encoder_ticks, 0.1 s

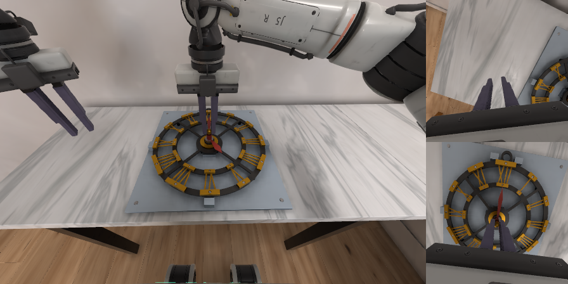R joints 107 7 -88 77 -74 98 69, 463 11 86, 0 0 -100, 3 -100 0, 13. L joints 114 62 -90 98 -75 109 -109, 432 340 116, 0 0 -100, 52 -85 0, 25. Torso joints 202. Base. Head 0 46. Camera 151 0 353, 70 0 -72, 0 -100 0
3267,2133,1047,2919,1203,3163,2830,13,3345,2748,1020,3167,1195,3284,805,25,202,0,0,2048,2047,2570

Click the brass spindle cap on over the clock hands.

3261,2135,1043,2925,1199,3156,2832,0,3345,2748,1020,3166,1195,3284,805,25,202,0,0,2048,2047,2569
